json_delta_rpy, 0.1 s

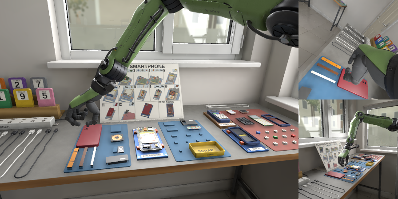R 511 -463 96, 2 -1 -100, 100 -6 3, 6, tips 17 32 107, 18 62 108, 6 43 74, -10 40 66. Base. Camera 383 94 375, -16 -93 -32, -99 17 2

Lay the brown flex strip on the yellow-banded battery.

{"arm": {"position": {"x": -0.3, "y": -0.2, "z": -10.5}, "grip": 0.06}}
